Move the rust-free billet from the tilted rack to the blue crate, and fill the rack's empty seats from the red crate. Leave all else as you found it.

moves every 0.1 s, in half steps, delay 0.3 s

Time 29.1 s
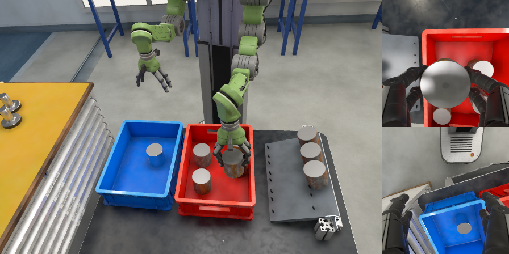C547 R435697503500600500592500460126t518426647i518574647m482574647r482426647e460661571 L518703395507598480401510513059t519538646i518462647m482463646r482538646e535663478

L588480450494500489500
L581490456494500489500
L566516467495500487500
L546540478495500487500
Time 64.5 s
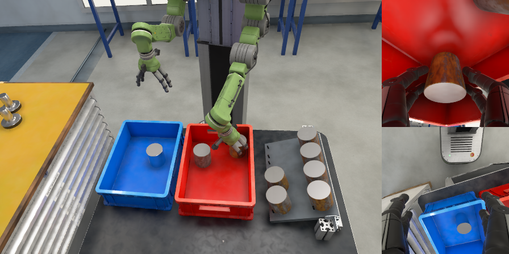C547 R435696503500600500592500460126t518426647i518574647m482574647r482426647e460662571 L522743444529593523438500579059t518537647i518462646m482458647r482542647e535664497

Lm500520497r500480498
Lm500521497r500479497
Lm500522497r500477497
hold
Lm500524496r500475496
hold
Lm500526496r500474496
Lm500527495r500473495
Lr500472495
Lm500528495r500471495
Lm500529494r500470494
Lm500530494r500469494
Lm500531493r500468493
Lm500532493
Lm500533493r500467493
L498498499m500534492r500466492
L496498498m500535492r500465492
L496498498m500536491r500464491
L494498498r500463491
L493498495m500537491r500463490
L492498494m500538490r500462490
L490498494m500539490r500461490
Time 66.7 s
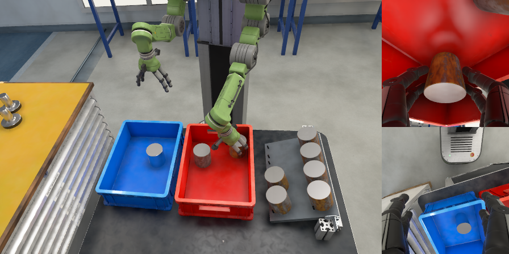C547 R435696503500600500592500460126t518426647i518574647m482574647r482426647e460662570 L522743444529593523438500579059t518537647i518462646m482458647r482542647e535664497

L489498491m500540489r500460489
L485498489m500541489
L484498487m500542488r500459488
L482498486r500458488
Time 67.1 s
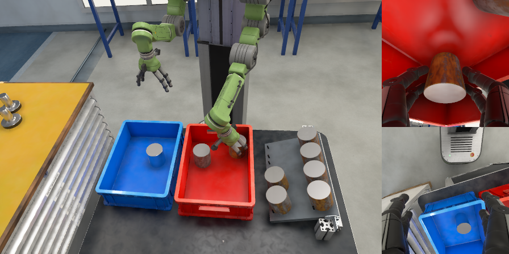C547 R435696503500600500592500460126t518426647i518574647m482574647r482426647e460662570 L522743444529593523438500579059t518537647i518462646m482458647r482542647e534664496

L478498484m500543488
L477496482r500457488
L477496482
L477498482
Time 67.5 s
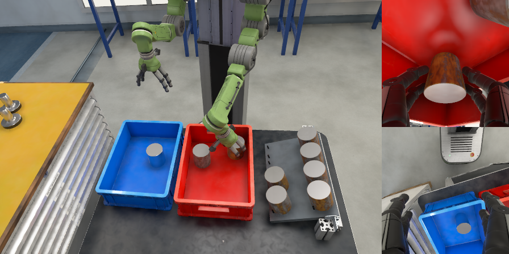C547 R435696503500600500592500460126t518426647i518574647m482574647r482426647e460662570 L519743442530593523438500579059t518537647i518462646m482458647r482542647e532664493

L475498481
L476496484
L483496489
hold
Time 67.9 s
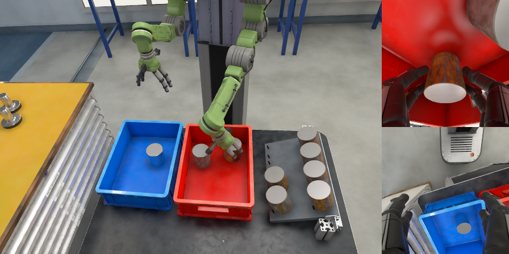C547 R435696503500600500592500460126t518426647i518574647m482574647r482426647e460662570 L515743439530593524438500579059t518537647i518462646m482458647r482542647e529663489

hold
hold
L500498500t500507500i500493500m500537491r500464491
L504498502t500511500i500489500m500532493r500468493
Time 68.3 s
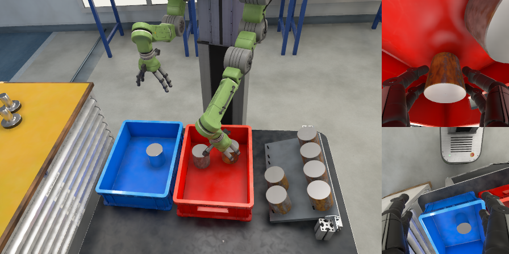C547 R435696503500600500592500460126t518426647i518574647m482574647r482426647e460662570 L513743437529593523438500579059t518537647i518462646m482458647r482542647e528663488

Lm500531493r500469493
Lm500530494r500470494
Lm500529494r500471494
Lm500528495r500473495
Lm500527495r500474495
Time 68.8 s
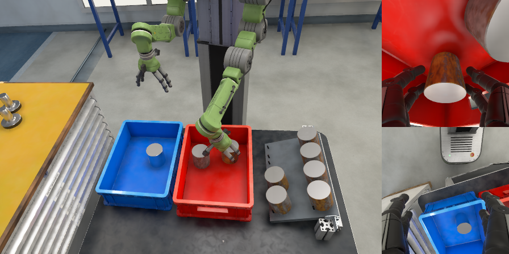C547 R435696503500600500592500460126t518426647i518574647m482574647r482426647e460662571 L513743437529593523438500579078t518547647i518453647m482458647r482542647e529663488

Lm500525495r500475495
Lm500524496r500476496
Lm500523496r500477496
Lm500522496r500478496
Lm500520497r500479497
Lm500519497r500480497
L501498503m500518497r500481497
Lm500517498r500482497
Lm500516498r500483498
L503498503499500502500m500515498r500484498
L506500507491496511500m500513498r500485498
L511500511481490520500m500512499r500486499
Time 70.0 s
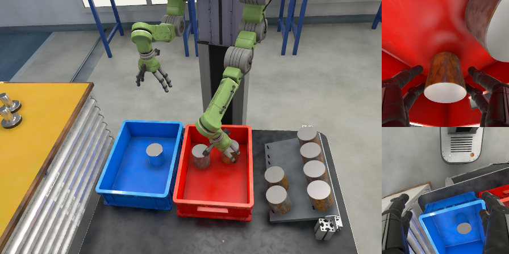C547 R435696503500600500592500460126t518426647i518574647m482574647r482426647e460662571 L513743437529593523438500579080t518548647i518452646m482458647r482543646e529663489

L515502515477488523500m500511499r500487499
L517504516477488525500t500497500i500503500m500509500r500491500
L516504513477490525500t500494500i500505500m500503500r500498500
L512502512479490524500i500505500m500501500r500501500
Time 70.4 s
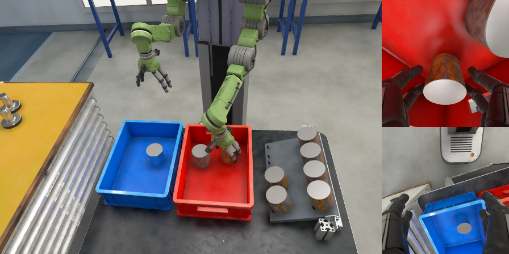C547 R435696503500600500592500460126t518426647i518574647m482574647r482426647e460662571 L514743438517598514434501575080t518548647i518452646m482457646r482542646e536666498

L506500507487492516500t500495500i500505500m500499500
Lt500495500i500505500
Lt500495500i500505500r500501500
Lt500495500i500505500
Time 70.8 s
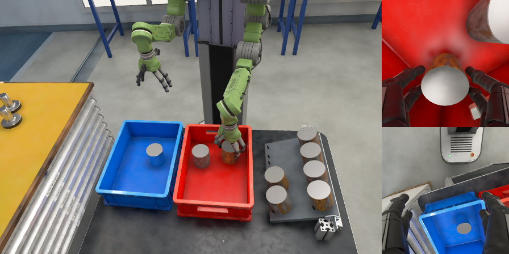C547 R435696503500600500592500460126t518426647i518574647m482574647r482426647e460662570 L516744440500600500429500570070t518542647i518456646m482459646r482541646e543671511

Lt500499500i500501500m500501500r500499500
Lt500486497i500520497m500521497r500479497
Lt500472492i500540488m500541488r500459488
Lt500461486i500553478m500553479r500448479
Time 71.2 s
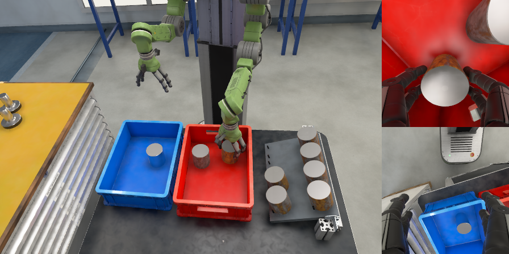C547 R435696503500600500592500460126t518426647i518574647m482574647r482426647e460662570 L516744440500600500429500570063t518539647i518459647m482458646r482542646e543671511

Lm500551479r500450479
Lt500463487
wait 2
L502484501
L502468501
L500438500e502474505
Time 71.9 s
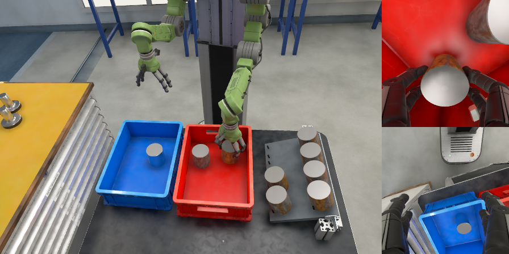C547 R435696503500600500592500460126t518426647i518574647m482574647r482426647e460662570 L516744440500600500429500570058t519536646i518462646m482462646r482537646e543671511

L497404497
L495378496494496500500
L496352500495492496500
L494348500494486493500e494470489
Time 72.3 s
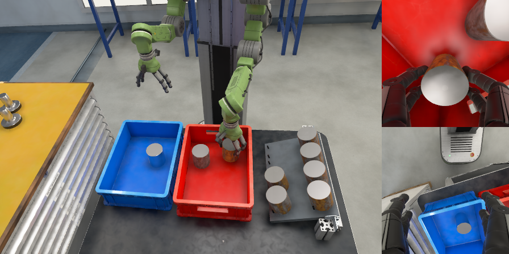C547 R435696502500600500592500460126t518426647i518574647m482574647r482426647e460661571 L517737440500600501429499570058t519536646i518462646m482462646r482537646e543667513

L497358492493480491500e489474480
L515392485494476489500e490482476
L539408469492474488500e494480474
L563438457492476488500e499484471
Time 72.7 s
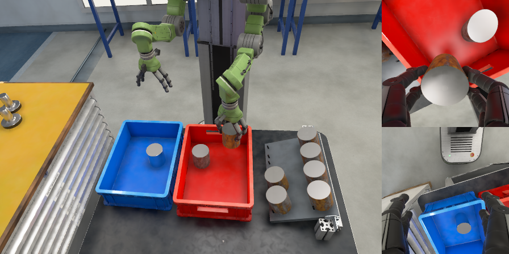C547 R435696503500600500592500460126t518426647i518574647m482574647r482426647e460662571 L517712441505600499422505563058t519536646i518462646m482462646r482537646e543662512

L578462453492476488500e504486469
L586478449493478486500e507490468
L585482451493478486500e507480464
L585486451492476488500
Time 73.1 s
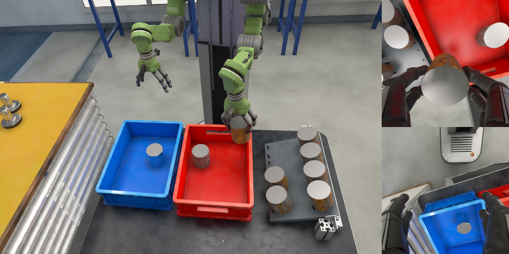C547 R435696503500600500592500460126t518426647i518574647m482574647r482426647e460662571 L530703432514599496413514547058t519537646i518462646m482462646r482537646e543660507

L579496455490476487500
L561524467489476485500
L541548480489476485500
L525564493491478485500
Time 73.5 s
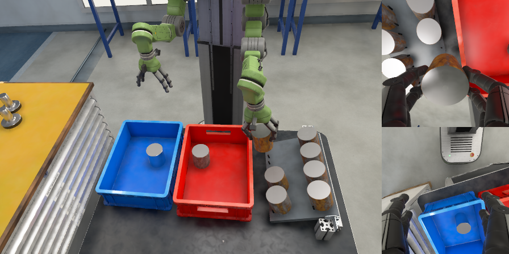C547 R436696503500600500592500460126t518426647i518574647m482574647r482426647e460662571 L549706421523597496408523531058t519537646i518462646m482462646r482537646e545660499

L514560497492480488500
L507544499492488492500
L503522499493496495500
L501496498
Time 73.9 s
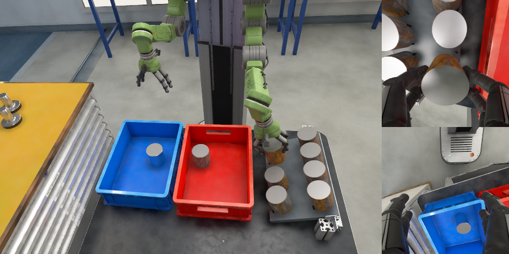C547 R436696502500600500592500460126t518426647i518574647m482574647r482426647e460662571 L557724419532595498406532514058t520537646i518463646m482463647r482538646e545668498

L496480498
L496474500
hold
L497480503
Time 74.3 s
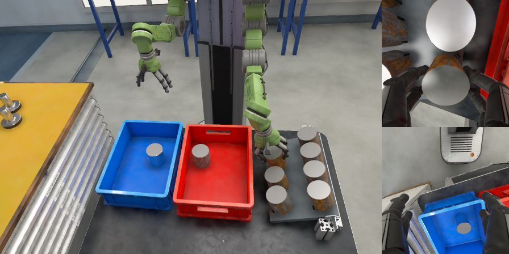C547 R435696503500600500592500460126t518426647i518574647m482574647r482426647e460662571 L558730418533594497406533512058t520537646i518463646m482463647r482538646e545671498

L499492502
L502502501501500498500
L499504502
L495500502
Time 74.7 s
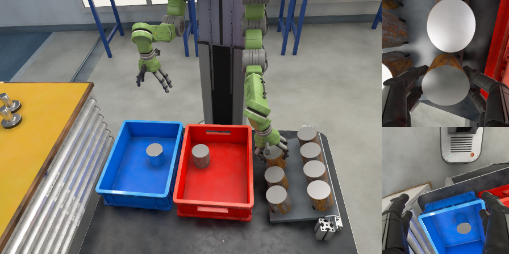C547 R435696503500600500592500460126t518426647i518574647m482574647r482426647e460662571 L558731418533594496406533512058t520537646i518463646m482463647r482538646e545671498

L490494502499500497500
L490492504
L492492503
L494492504
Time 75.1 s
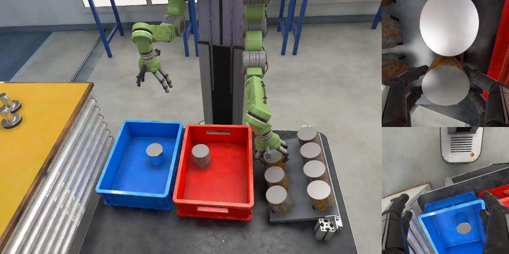C547 R436696502500600500592500460126t518426647i518574647m482574647r482426647e460662571 L558736417534594497407534512058t520537646i518463646m482463647r482538646e545673497

L494490504
L492486503
hold
hold
